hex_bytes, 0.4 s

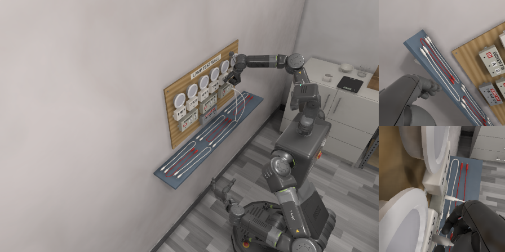R 200 973 1468, -68 74 -1, 60 56 57, 9, tips 18 30 106, 18 64 108, 6 44 68, -10 41 60, -22 40 54. L 123 1140 800, 31 6 95, 90 -32 -28, 96, tips 15 12 123, 21 -106 124, 4 -106 125, -13 -107 122, -28 -104 102. Base. Camera 2149, -3 68 73, 100 5 0

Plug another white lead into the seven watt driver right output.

77D82C6C0800800800E6080080080080080080080080083A80180280E7FA80280D800800800800800800000800800800800800800800800800800800800800800800800800800
